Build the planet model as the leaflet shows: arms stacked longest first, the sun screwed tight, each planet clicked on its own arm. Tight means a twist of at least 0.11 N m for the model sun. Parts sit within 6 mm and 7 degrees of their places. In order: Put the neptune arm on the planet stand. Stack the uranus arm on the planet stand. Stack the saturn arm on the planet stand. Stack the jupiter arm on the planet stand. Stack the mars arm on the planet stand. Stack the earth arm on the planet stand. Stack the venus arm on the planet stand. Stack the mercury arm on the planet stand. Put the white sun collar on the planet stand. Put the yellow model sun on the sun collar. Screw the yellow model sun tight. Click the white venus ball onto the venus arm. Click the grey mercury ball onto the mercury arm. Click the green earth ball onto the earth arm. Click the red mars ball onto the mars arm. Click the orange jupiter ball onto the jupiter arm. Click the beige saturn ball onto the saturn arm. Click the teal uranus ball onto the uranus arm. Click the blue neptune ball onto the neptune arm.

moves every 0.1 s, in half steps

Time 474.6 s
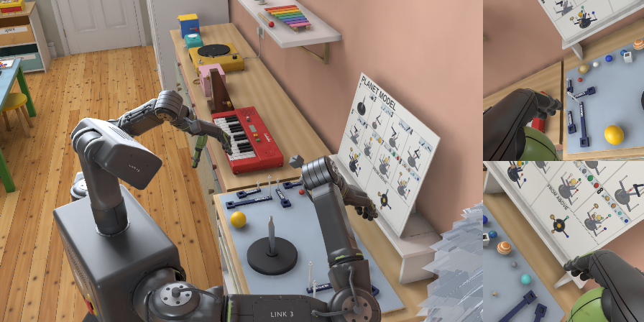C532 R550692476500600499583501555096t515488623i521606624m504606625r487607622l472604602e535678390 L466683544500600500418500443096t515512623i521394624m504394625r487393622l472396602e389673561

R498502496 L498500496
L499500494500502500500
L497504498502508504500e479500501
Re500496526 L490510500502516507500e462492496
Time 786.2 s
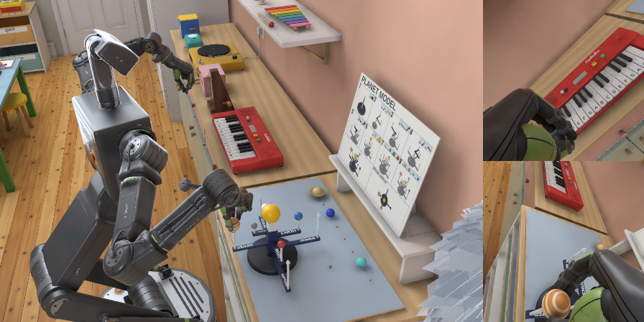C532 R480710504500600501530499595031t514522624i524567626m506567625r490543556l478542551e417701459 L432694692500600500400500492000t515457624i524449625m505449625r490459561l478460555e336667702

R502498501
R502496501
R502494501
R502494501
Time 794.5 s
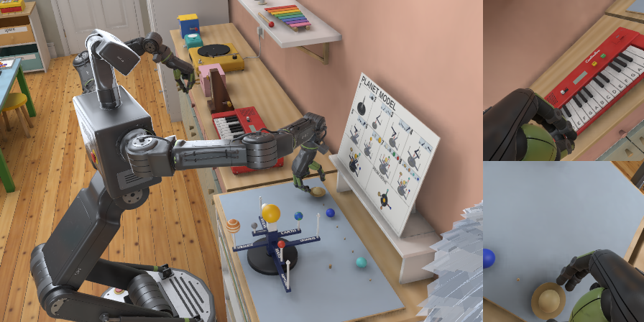C532 R547737580548587511415550482045t515517624i524577625m506577625r490540566l479539560e500668526 L432694692500600500400500492000t515457624i524449625m505449625r490459561l478460555e336667701

R496498498
R495498497
hold
hold
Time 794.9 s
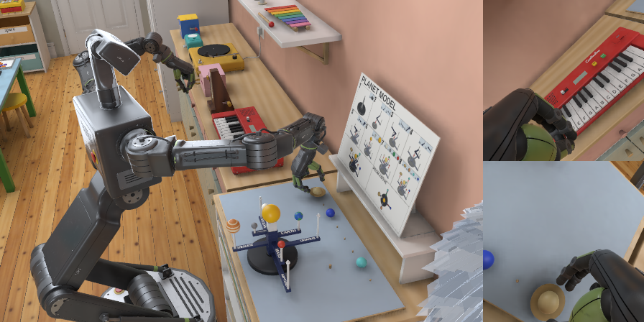C532 R547737580548587511415550482045t515517624i524577625m506577625r490540566l479539560e500668526 L432694692500600500400500492000t515457624i524449625m505449625r490459561l478460555e336667701

hold
R499504497
R499510497
R499516497
R499520497
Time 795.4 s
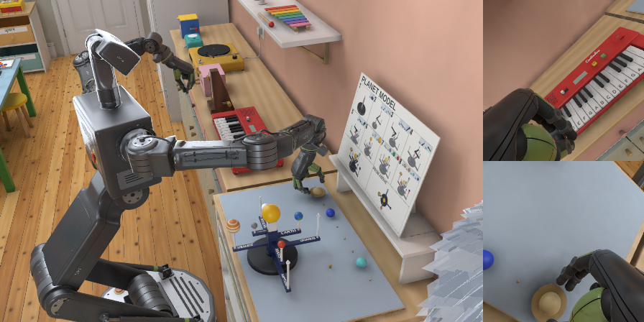C532 R547739580548587511415550482045t515517624i524577625m506577625r490540566l479539560e500670526 L432694692500600500400500492000t515457624i524449625m505449625r490459561l478460555e336667701

R501522498
R501518498
R504510500
R507504499
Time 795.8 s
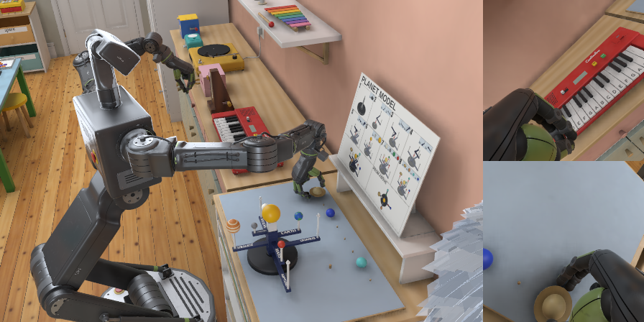C532 R547743580548587511415550482045t515517624i524577625m506577625r490540566l479539560e500672527 L432694692500600500400500492000t515457624i524449625m505449625r490459561l478460555e336667701

R507500499
hold
R500498500
hold
hold
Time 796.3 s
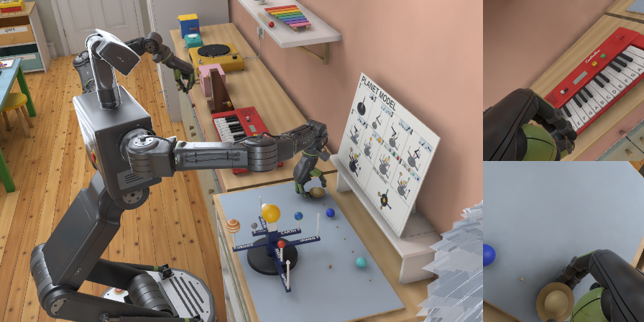C532 R548744580548587511415550482045t515517624i524577625m506577625r490540566l479539560e500672528 L432694692500600500400500492000t515457624i524449625m505449625r490459561l478460555e336667701

hold
R501500498500500504500t500505500i500495500m500496500
R501502498500500509500
R501502498498500508500m500496500
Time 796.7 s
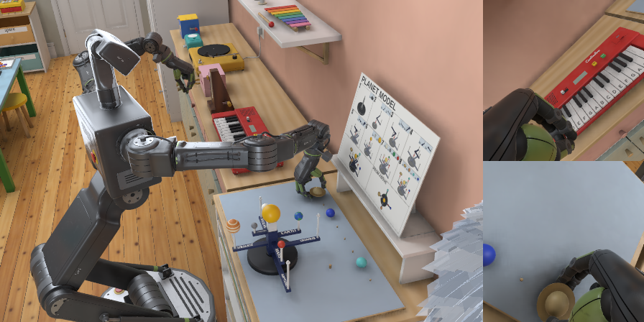C532 R549744580545589511413546482037t515521624i524572625m506573625r490540566l479539560e500673530 L432694692500600500400500492000t515457624i524449625m505449625r490459561l478460555e336667701

R501502498499500506500t500503500i500499500m500499500r500500499
R500500500500500504500t500508498i500497499m500497499r500500498l500501498
Rt500502500i500499500m500499500r500500499l500501500
Rt501507499i500496500m500497500r500500499l500500499
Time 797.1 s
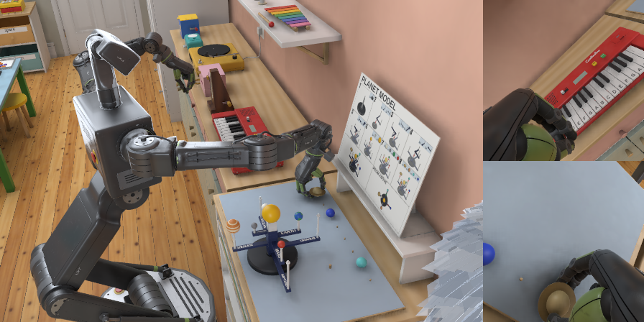C532 R549745580542590510412544482032t515524624i524571625m506572625r490540565l479540559e500674532 L432694692500600500400500492000t515457624i524449625m505449625r490459561l478460555e336667701

Rt501511498i499494499m500495499r500500497l500500497
Rt501509498i499495499m500496499l500500497
Rt500507498r500500497
Rt501510498i500495500m500497500r500500497l501501498
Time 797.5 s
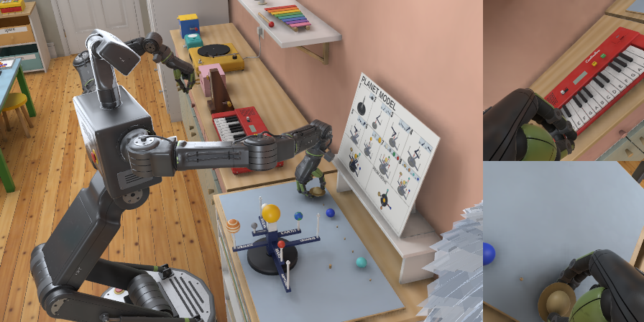C532 R549745580543590510412544482029t515525624i523569625m506569624r490540562l479540556e500674532 L432694692500600500400500492000t515457624i524449625m505449625r490459561l478460555e336667701

R499500497499500502500t501513497i500494499m500496499l501501498
R499500497500500504500t501514497r500500497l501501498
R499500497500500504500t501515497i499493499m500496499r500501497l500500498
Rt502515497i499494499l500500498
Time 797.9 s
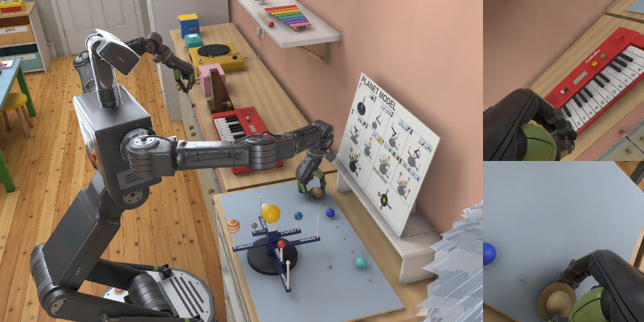C532 R549745580541591510411542481027t514526624i524567625m507567624r490541558l479541553e500674533 L432694692500600500400500492000t515457624i524449625m505449625r490459561l478460555e336667701

Rl500500498
Rr499501498l500501498
hold
R498498499
R498496499r500502499
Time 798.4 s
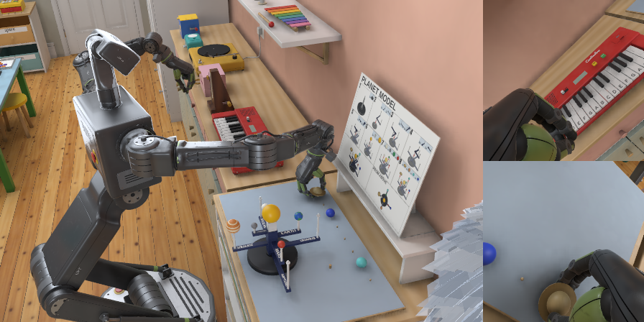C532 R549745580541591510411542481026t514526624i524567625m507567624r490542556l478541551e500674533 L432694692500600500400500492000t515457624i524449625m505449625r490459561l478460555e336667701

R496492498
R496488498
R496484498
R497478496
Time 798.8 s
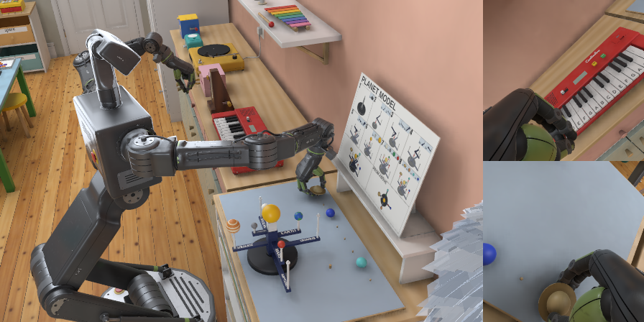C532 R549743580540591510411542481026t515526624i524567625m507568625r490543556l478542551e500674533 L432694692500600500400500492000t515457624i524449625m505449625r490459561l478460555e336667701

R497478496
R499482497
R500488500
hold
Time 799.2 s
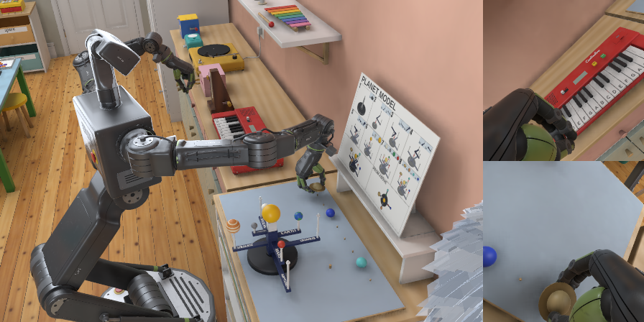C532 R549740580540591510411542481026t515527624i524568625m507568625r490543556l478542551e500672532 L432694692500600500400500492000t515457624i524449625m505449625r490459561l478460555e336667701

hold
hold
R499466497e500480500
R497432496e496460491
R490404490504504497500
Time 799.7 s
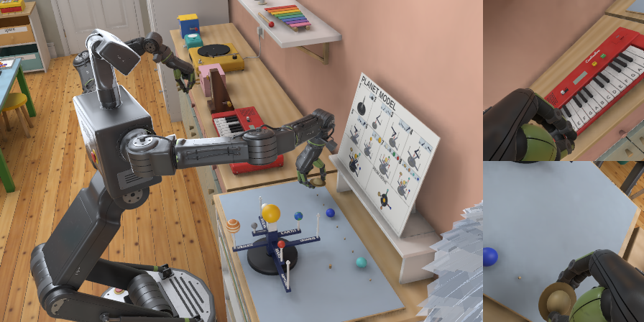C532 R549733580541591510411542481026t515527624i524568625m507568625r490543556l478542551e500668532 L432694692500600500400500492000t515457624i524449625m505449625r490459561l478460555e336667701

R478394481506508497500
R461394467507510495500
R442408452507510495500e477458408
R425434436507510495500t503514496m499496499e466470390
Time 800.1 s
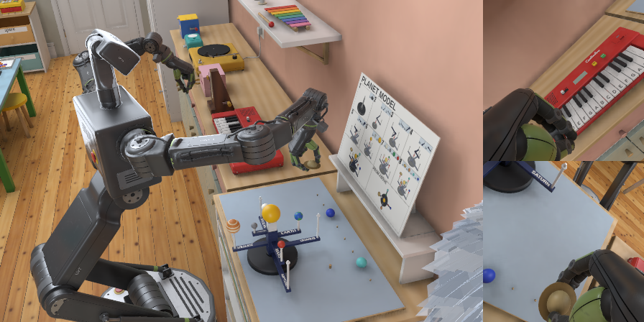C532 R541711574545589512412546489026t515527624i524568625m507568625r490543556l478542551e497658516 L432694692500600500400500492000t515457624i524449625m505449625r490459561l478460555e336667701

R411460429507510495500e459490384
R403482422507510495500e450506384
R402494421507510495500
R402502421506512497500
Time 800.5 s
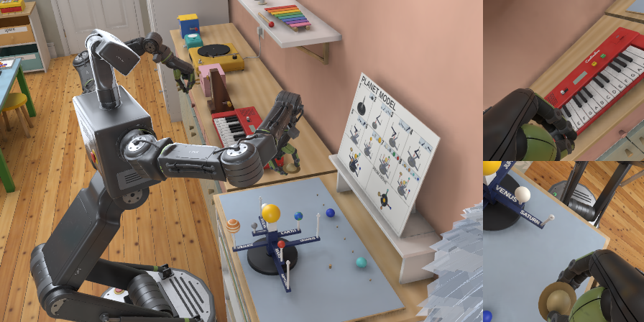C532 R522706558550586513414551498026t516527624i524568625m506568625r490543556l478542551e487658490 L432694692500600500400500492000t515457624i524449625m505449625r490459561l478460555e336667702

R404504425505510496500
R412506432505508496500
R423510440504508497500
R443518455504506497500
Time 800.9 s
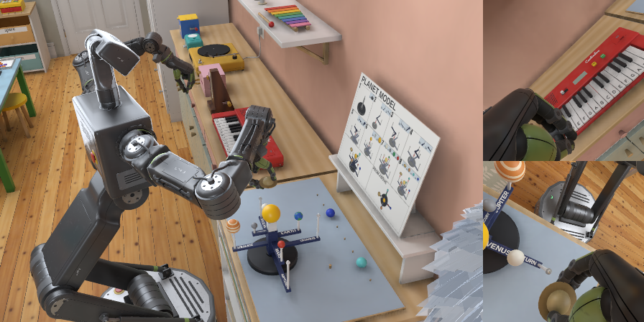C532 R503707543554583513416554506026t516527624i524568625m506568625r490543556l478542551e472666472 L432694692500600500400500492000t515457624i524449625m505449625r490459561l478460555e337667702

R461524467503504499500
R481516485
hold
Rt501513496i499493498
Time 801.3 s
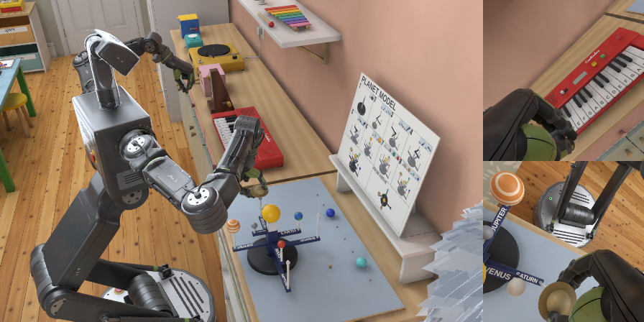C532 R498710539555583513416554508026t516527624i524568625m506568625r490543556l478542551e466670468 L432694692500600500400500492000t515457624i524449625m505449625r490459561l478460555e337667702

R500500500
R500500500497502501500
R502500501493502501500
R504502505490504501500
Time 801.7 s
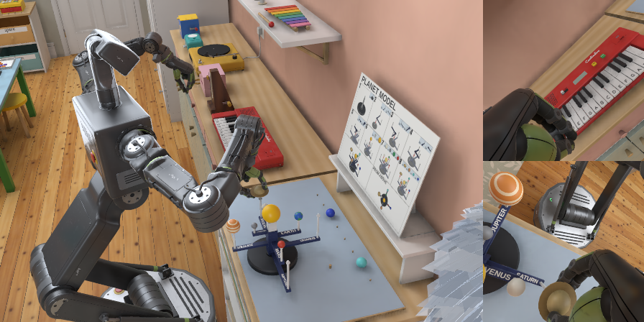C532 R498710539555583511416554508026t515526624i524568625m506568625r490543556l478542551e467669469 L432694692500600500400500492000t515457624i524449625m505449625r490459561l478460555e337667702

R503506504
R501508503497500501500
R500506500
R501506498
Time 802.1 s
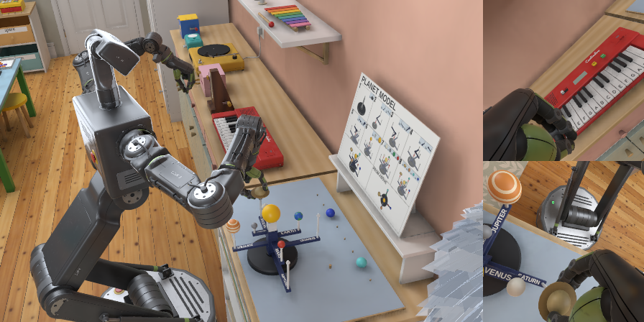C532 R499712539554584507416554507026t515526624i524568625m506568625r490543556l478542551e469669470 L432694692500600500400500492000t515457624i524449625m505449625r490459561l478460555e337667702

hold
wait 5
R502500501
hold
Rt500513497
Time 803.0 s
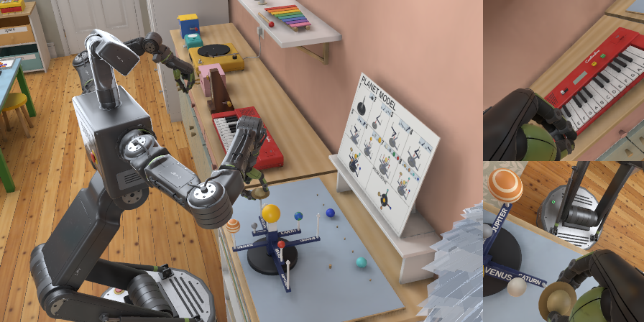C532 R499713539554584507416554507026t515527624i524568625m506568625r490543556l478542551e469669470 L432694692500600500400500492000t515457624i524449625m505449625r490459561l478460555e337667702

hold
Rt501517495i499491498m500494498r500500501
R500502500t503531489i498484496m500488496l500500501
R500506500t505541481i497479493m500482493
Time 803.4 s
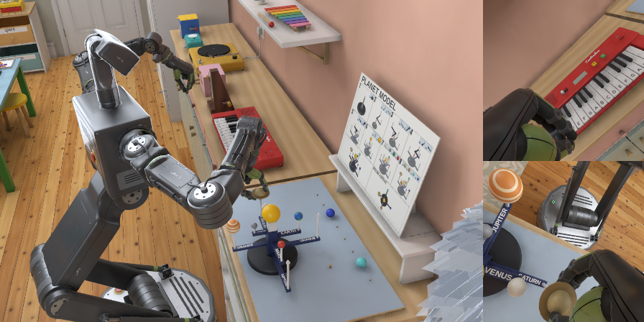C532 R499713539554584507416554507025t514527624i524567625m506568625r490543556l478542551e469669470 L432694692500600500400500492000t515457624i524449625m505449625r490459561l478460555e337667702

R500512500i497479493
R500516500t506541480i497478492m499481492r500500499
R501522498t506539483i498481494m499484494l500500499
R503528499t505536486i498485496m500488496
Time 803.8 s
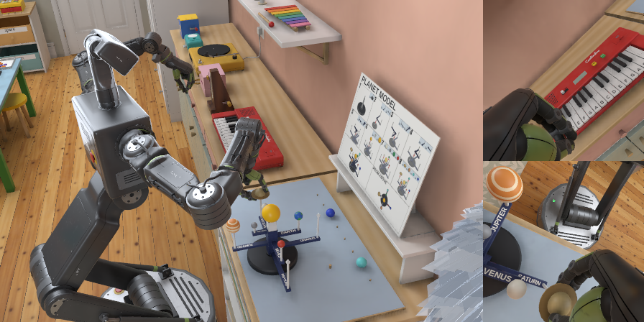C532 R498714539555583508417555507024t513525624i524564624m505564624r490543556l478542551e469669469 L432694692501600500400501492000t515457624i524449625m505449625r490459561l478460555e337667702

Rt505531489i498489497
Rt504527492i498492498m500493498
R506510494t504522494i499495499m500495499
R506500494t503519495i499497499m500497499
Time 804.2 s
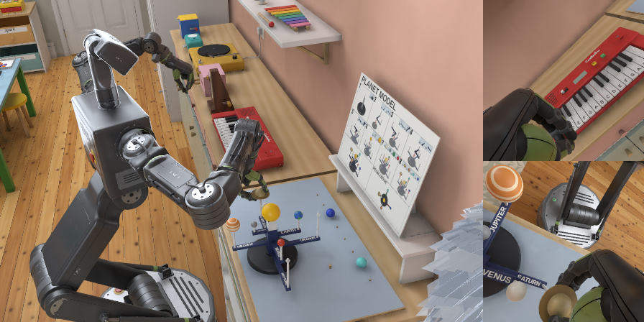C532 R498714539555583508417555507025t513523624i523563625m505564624r490543556l478542551e469669469 L432694692501600500400500492000t515457624i524449625m505449625r490459561l478460555e337667702

R505494498t503517496m501498499
R504492500m500496499
Rt503522494i499489497m500490497
R502494501t504532488i498482494m499483493r500500501l501500501
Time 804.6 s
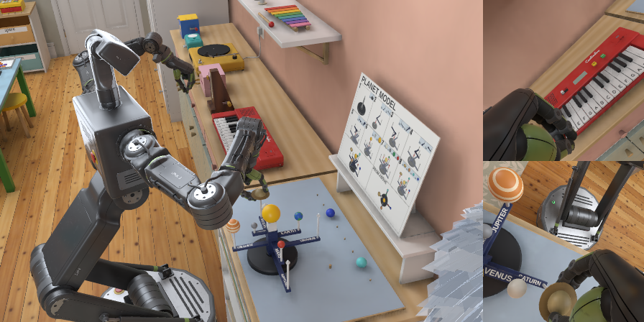C532 R499713539554584507416554507025t514527624i524567625m506567625r490543556l478542551e469669470 L432694692500600500400500492000t515457624i524449625m505449625r490459561l478460555e337667702

Rt505535486i497479493m500481492
Rt504533487i497480493m500482492l501500500
Rt504531488i497481494m500483493r499500499
Rt503525492i498487496m499487495
Rt501510498i499495499m500495499r500500499
Rt500499500i500501500m500501500r501500501l500500501
R498496499t500497500i500503500m500503500
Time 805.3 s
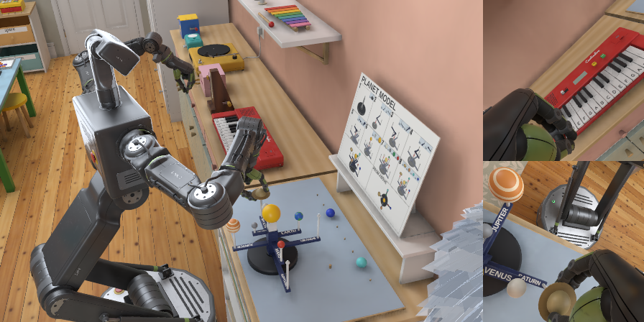C532 R499713539554584508416554507028t514526624i525568626m506568625r490543556l478541551e469669470 L432694692500600500400500492000t515457624i524449625m505449625r490459561l478460555e337667702

Rt500495500i499504500m500504500
Rt500485500i500514500m500515500r500499504l500499503
Rt500487500i499516499m500516499r499498504l500499503
Rt501491500i499511500m500510500r499499504l500500504
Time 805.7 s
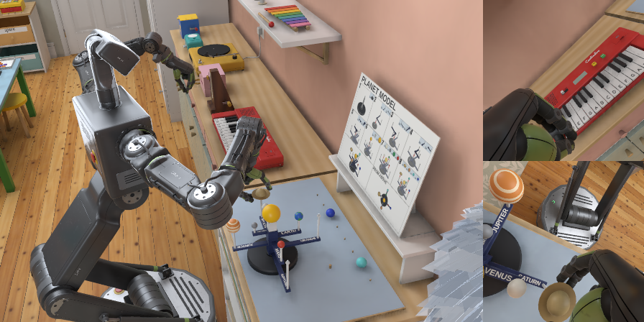C532 R499713539554584507416554507055t514513624i524583625m506583625r490541560l478540554e469669470 L432694692500600500400500492000t515457624i524449625m505449625r490459561l478460555e337667702

Ri499502500m500501500r499501503l500500503
Rr500501503
Rr500500502l500500502
Ri500499500r500500502
Rr500499501
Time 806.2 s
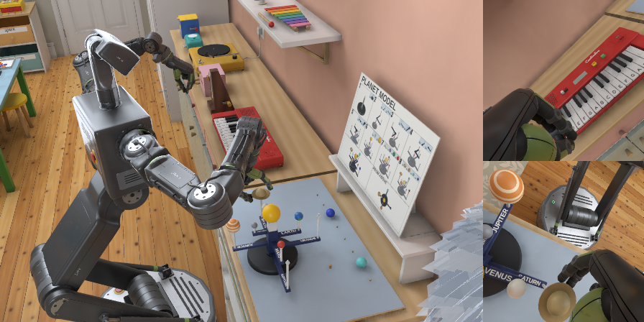C532 R499713539554584507416554507056t515511624i523582625m506582625r490542564l478541558e469669470 L432694692500600500400500492000t515457624i524449625m505449625r490459561l478460555e337667702

Rr500499501l501499501
Rr500499501
hold
Rr500499501l500499501
R496492500
R489484499
R488480498
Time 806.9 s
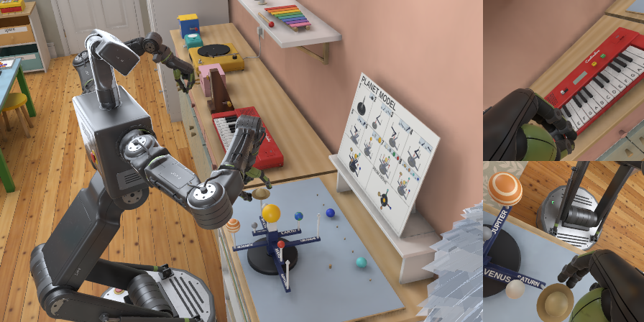C532 R498712539554584508416554507056t515511624i523582625m506582625r490540566l478539559e469669470 L432694692500600500400500492000t515457624i524449625m505449625r490459561l478460555e337667702

R488478498l501500500
R488466498
R486454497
R472454494
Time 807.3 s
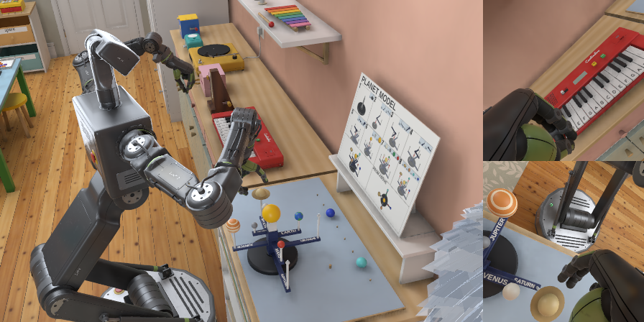C532 R495704538554584508416554507056t515511624i523582625m506582625r490540566l479539559e469668470 L432694692500600500400500492000t515457624i524449625m505449625r490459561l478460555e337667702

R456460489
R449468488
R456476489
R474486493
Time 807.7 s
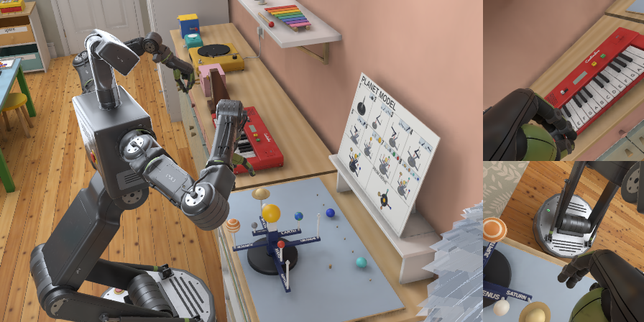C532 R485697536554584508416554507056t515511624i523582625m506582625r490540566l479539559e466668468 L432694692500600500400500492000t515457624i524449625m505449625r490459561l478460555e337667702

hold
R500500500
hold
hold
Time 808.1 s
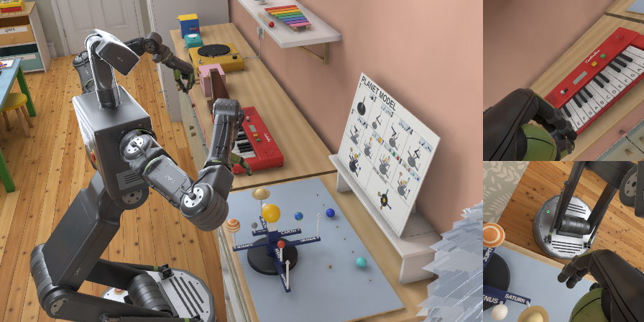C532 R484697536554584507416554507056t515511624i523582625m506582625r490540566l479539559e466668468 L432694692500600500400500492000t515457624i524449625m505449625r490459561l478460555e337667702

B498494499
B494482497
B489468495
B484457494
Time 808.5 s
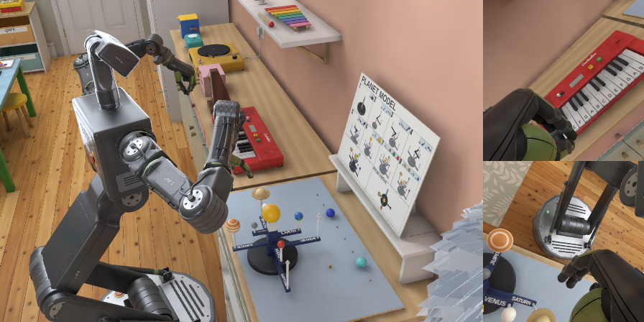C532 R485696530554584506416554507056t515511624i523582625m506582625r490540566l479539559e466668459 L434695686500600499400500492000t515457624i524449625m505449625r490459561l478460555e339667695

B481449493
B480444492
B479443492
B480446492
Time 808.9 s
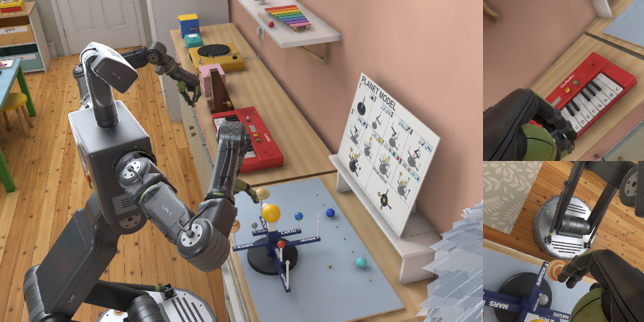C532 R488697500554584506416554509056t515511624i523582625m506582625r490540566l479539559e467668433 L441694658500600500400500495000t515457624i524449625m505449625r490459561l478460555e345667671

B483452493
B487462494
B491474496
B495487498
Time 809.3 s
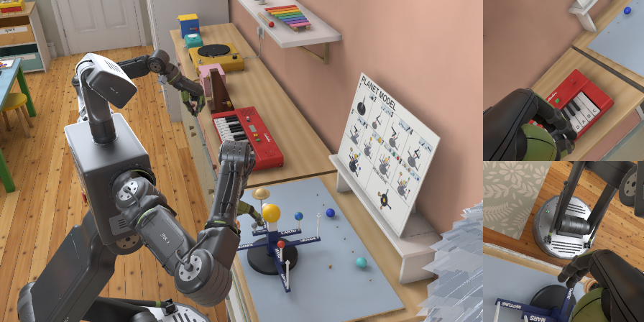C532 R489697481554584505416554511056t515511624i523582625m506582625r490540566l479539559e468668414 L445693639500600500400500496000t515457624i524449625m505449625r490459561l478460555e350667654

hold
hold
hold
hold
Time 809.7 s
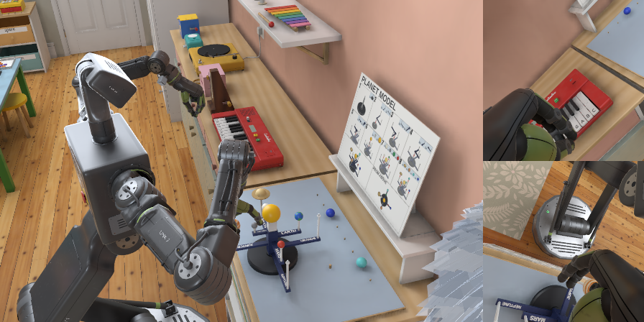C532 R489697481555584505416554510056t515511624i523582625m506582625r490540566l479539559e468668413 L445694640500600499400500496000t515457624i524449625m505449625r490459561l478460555e350667653

hold
hold
hold
hold
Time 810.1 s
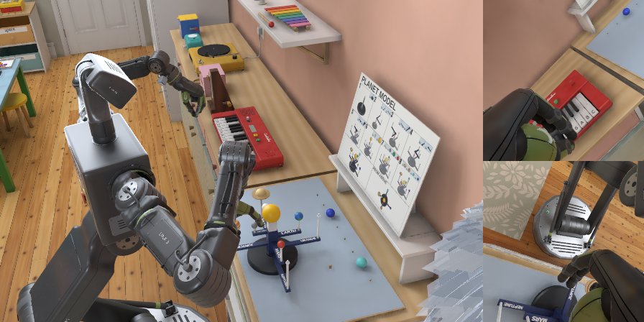C532 R489697480554584505416554511056t515511624i523582625m506582625r490540566l479539559e468668413 L445694638500600500400500497000t515457624i524449625m505449625r490459561l478460555e350667653

R523506507500526504500t500502500i500498500m500498500
R548516512500554509500t500505500i500495500m500495500
R557520514502566510500
R557518514503568508500t500505500i500495500m500496500
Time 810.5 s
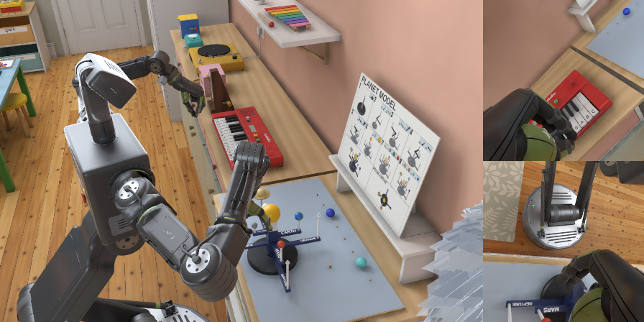C532 R496699481550586491420550532050t515514624i523579626m506579625r490540566l479539559e472667416 L445694639500600500400500497000t515457624i524449625m505449625r490459561l478460555e350667653

R556518514505570509500t500505500
R554518513506570510500t501518497i500491499m500492498r500501498l500500498
R554518513507568508500t500506499i500496499m500497499r500501500l500501500
R557518512506568505500t499497500i500501500m500501500r500500501l500500501
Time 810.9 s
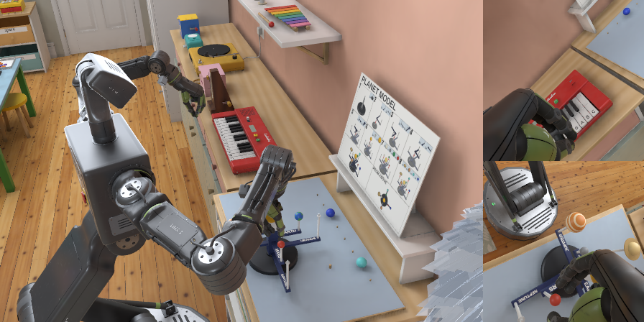C532 R509704484530591470447542574029t516528623i523571625m506572624r490541565l479539558e476667419 L445694639500600500400500497000t515457624i524449625m505449625r490459561l478460555e350667653

R556518509509570504500
R556518509510570503500e505496504
R556516509510570503500
R554516508511570501500
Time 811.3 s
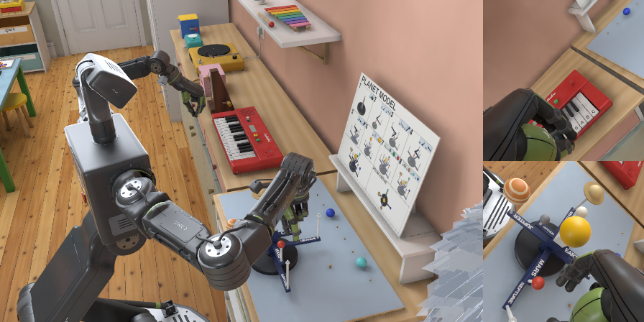C532 R520708486509593465491535593041t515519624i523575625m506576625r490540566l479539560e479666421 L445694639500600500400500497000t515457624i524449625m505449625r490459561l478460555e350667653

R554518508511570501500
R554518508510568498500
R554518508511568496500
R553518506511570496500
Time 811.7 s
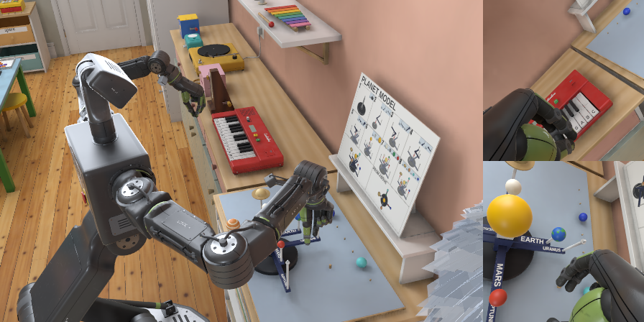C532 R532713488492596472539528587042t514519624i523575625m506576625r490540566l479539560e481667423 L445694639500600500400500497000t515457624i524449625m505449625r490459561l478460555e350667653

R551516505509570495500
R550518506508570493500e512494512
R549518508509570491500
R550516506509570491500
